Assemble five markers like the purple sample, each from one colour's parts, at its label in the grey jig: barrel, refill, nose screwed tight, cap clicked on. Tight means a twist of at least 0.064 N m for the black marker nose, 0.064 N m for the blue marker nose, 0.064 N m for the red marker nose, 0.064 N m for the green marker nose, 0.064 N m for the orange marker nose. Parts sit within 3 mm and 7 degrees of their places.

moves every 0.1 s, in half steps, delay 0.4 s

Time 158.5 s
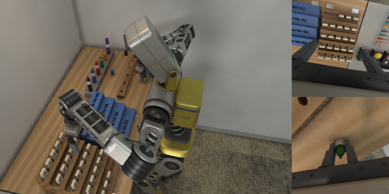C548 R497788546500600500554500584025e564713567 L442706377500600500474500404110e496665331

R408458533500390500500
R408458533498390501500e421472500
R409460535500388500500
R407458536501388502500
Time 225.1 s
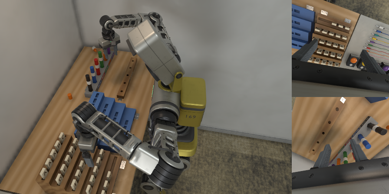C548 R451731532500600500421500439050e511694566 L457706362500600500489500401110e518665326

B486499575
R500498500 B486499578
L502500499 B486499580
B485499582
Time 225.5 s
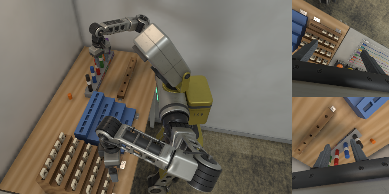C548 R440731513500600500433500425050e493694559 L478706348500600500508500400110e544665324

Re504496502 B485499584
B485498584
B485498584
R500502500 B485499584
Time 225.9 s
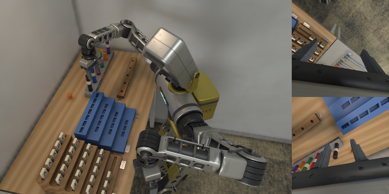C548 R431731488500600500453500412050e472694545 L507706337500600500531500405110e577666328

B485499583
B485499581
B486499579
B486499576
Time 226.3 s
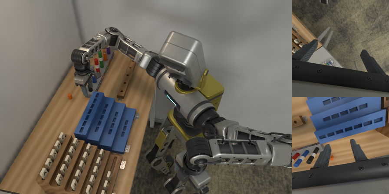C548 R429731460500600500476500403050e455693525 L541706332500600500554500416110e611666342

B487499573
B488499569
B488499564
R498500501 L497500499 B489500559
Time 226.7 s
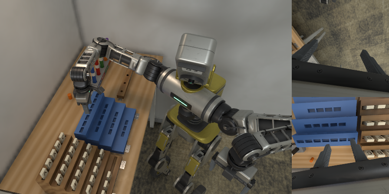C548 R433731436500600500498500400050e443693502 L570706335500600500571500429110e639666363

B490500554
B491500549
B492500543
B494500537
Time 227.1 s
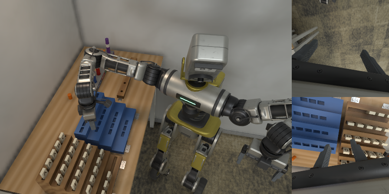C548 R443731411500600500522500402050e437693480 L600706346500600500586500448110e658666385

R498500501 B495499530
L499500498 B496499523
B497500516
R499500503 L497500499 B498500509
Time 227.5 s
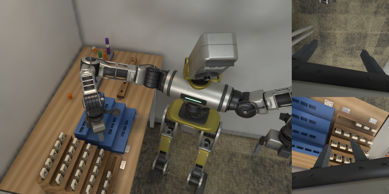C548 R453731397500600500536500407050e437693465 L617706356500600500592500462110e669666404

B498500501
B495500491
B488501478
B480501465
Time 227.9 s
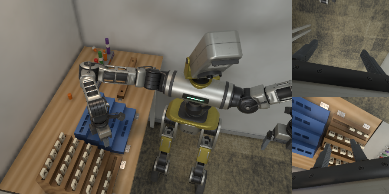C548 R458731390500600500543500410050e437694457 L625706362500600500595500469110e673665413

B473501454
R499500503 L498498501 B468501444
R499500503 B463502436
R499500503 B460503430
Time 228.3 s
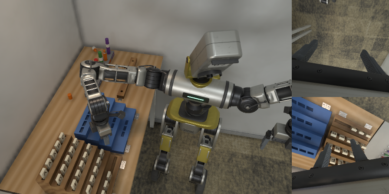C548 R457731395500600500541500409050e438694463 L623706362500600500594500466110e673665413

B457503426
B456503424
B457503424
B459503427
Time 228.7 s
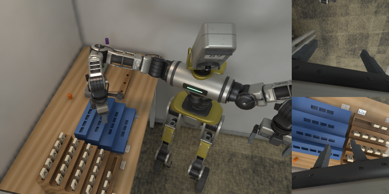C548 R453731427500600500526500403050e445694496 L611706367500600500587500452110e669665409

B462503433
B466502440
B471501449
B477501460
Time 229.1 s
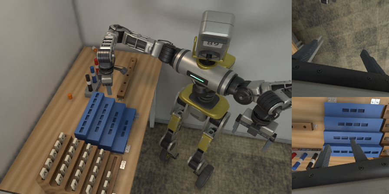C548 R457731471500600500503500400050e465694540 L598706376500600500574500433110e663665404

B484501472
R500500496 L501502497 B492500484
R499500494 L501502497 B500500493
B512500492
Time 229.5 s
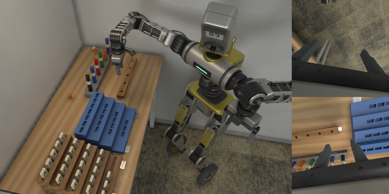C548 R468731504500600500484500401050e488694571 L588706386500600500561500420110e657665401

B527499482
R497502499 B540499471
R494504501 B550498464
B557498459
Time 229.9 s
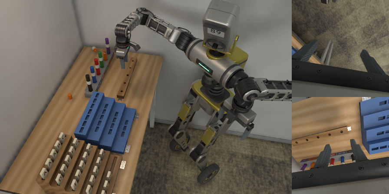C548 R472731514500600500479500402050e496694579 L586706389500600500556500417110e655665400

L498500501 B560498457
B559498457
B554498460
B546498467
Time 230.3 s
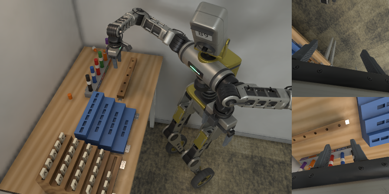C548 R460731515500600500471500404050e489694579 L564706382500600500549500413110e634665387

B534499475
B520499485
R503498498 L507498500
R504498500 L507498500
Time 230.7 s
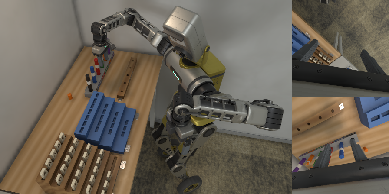C548 R441731520500600500459500409050e478694579 L526706374500600500538500407110e597665371

hold
hold
hold
hold
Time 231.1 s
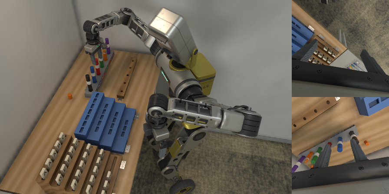C548 R433731522500600500455500411050e473694580 L511706373500600500533500406110e582665366

hold
R491512536502506503500
R480526572504510507500
R474534599505514509500
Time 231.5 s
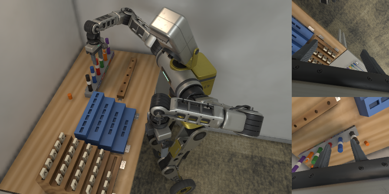C548 R434731522500600500455500411050e474694580 L513706373500600500533500406110e583665366

R470538608506516510500
R468538612507516512500
R469540613509516511500
R469538613509518511500
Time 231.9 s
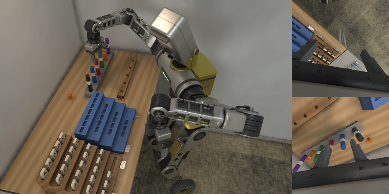C548 R432734530498600501451500413050e477697583 L513706372500600500533500406110e583665366

R471540612509518511500
R470540610509516511500
R470542610508516509500
R468544612510516508500
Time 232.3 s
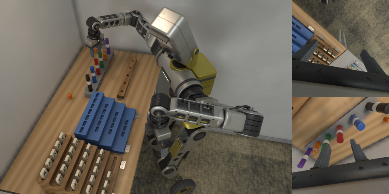C548 R425742554490599507441500419050e487705591 L513706373500600500533500406110e583665366

R467546610511516510500
R469548609511516510500
R469548609511518510500
R469550606511518510500
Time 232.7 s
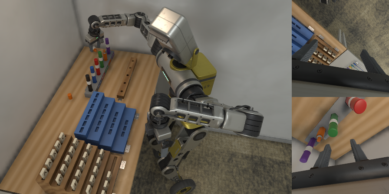C548 R419751578485598514431500427050e494709595 L513706373500600500533500406110e583665366

R469556602510516508500
R471566593511516507500
R474572582511516507500e454496476 Le500500500
R478566566509512507500
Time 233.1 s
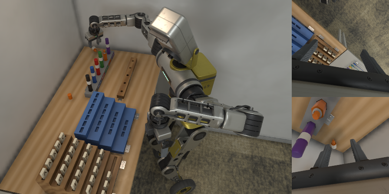C548 R412761602481595524423500437050e495710595 L513706373500600500533500406110e583665366

R481548551507508508500
R489530525
R492508507
hold
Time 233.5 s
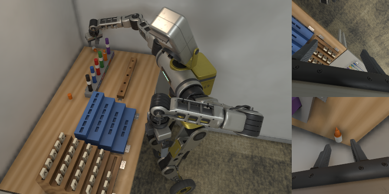C548 R407776623480592533415501447050e487710591 L513706373500600500533500406110e583665366

hold
hold
hold
R498528497500502500500
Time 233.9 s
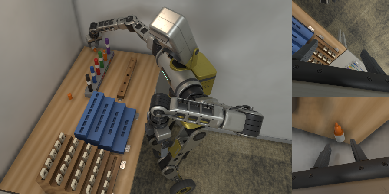C548 R405782630479591537414500450050e481710588 L512706373500600500533500406110e583665366

R498552497500506500500
R499550498
R500534500
R503516501
hold
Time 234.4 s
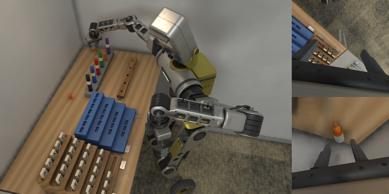C548 R404784630479591537413500450050e480711587 L513706373500600500533500406110e583665366

R500500500
R500500500500500500460
R500500500500500500460
R500500500500500500460
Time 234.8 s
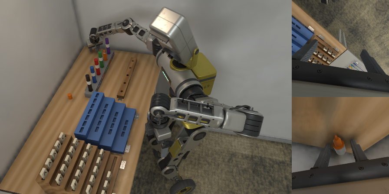C548 R404792630479591537412500452050e477714585 L513706373500600500533500406110e583665366

R500500500500500500475
hold
hold
hold
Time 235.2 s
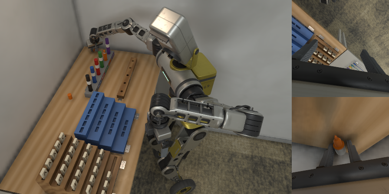C548 R404792630479591537412500452025e477714585 L513706373500600500533500406110e583665366

hold
R509462488490502494500
R519422473480506489500
R529398458474508487500
R536394446472508484500
R541408436469510483500
R546426424470510485500
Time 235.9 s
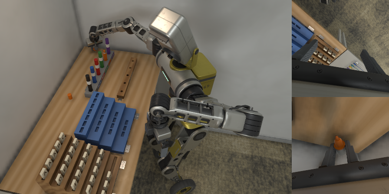C548 R405789629481592535412500452025e478713586 L512706373500600500533500406110e583665366

R553442409469510486500
R557448399466510485500
R557452392466510485500
R553452388466508485500
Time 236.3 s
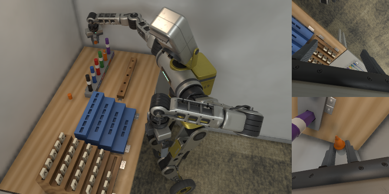C548 R413766616494599513409500459025e486708590 L513706373500600500533500406110e583665366

R550452387467508487500
R548454384465510488500
R546474380465510488500
R542494378463510489500
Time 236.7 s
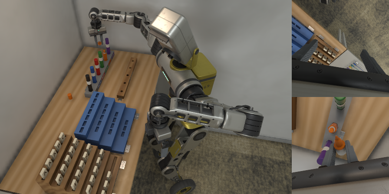C548 R425755594503599490406500465025e494709594 L513706373500600500533500406110e583665366

R537512377463510489500
R533522374463510489500e518514503
R529526372463510489500e513514502
R526526371463510492500e507510500
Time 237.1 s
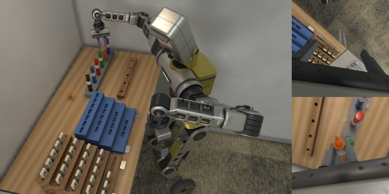C548 R435748569510594466404500472025e499711596 L513706373500600500533500406110e583665366

R523530373464510493500
R518536376464510493500
R513556395464510493500
R509578416465510492500
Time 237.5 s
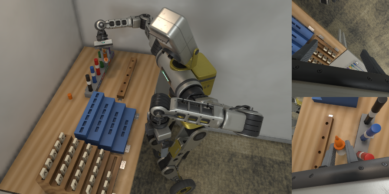C548 R441752542513581442402500479025e502714597 L513706373500600500533500406110e583665366

R504596432466510494500
R502606443467512496500
R501600455476510498500e435512468 Le501500502
R501580467484508500500
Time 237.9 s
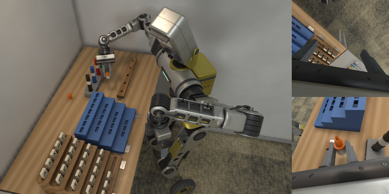C548 R445762518512562423401500485025e500713597 L513706372500600500533500406110e583665366

R501548478490506499500
R498518492
hold
hold
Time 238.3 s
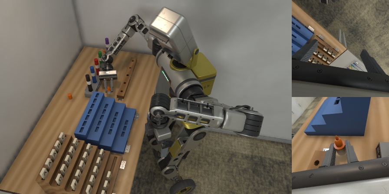C548 R446782507508545411400500491025e488712591 L512706373500600500533500406110e583665366

R501510502
R503518501
R500516500
R500512500
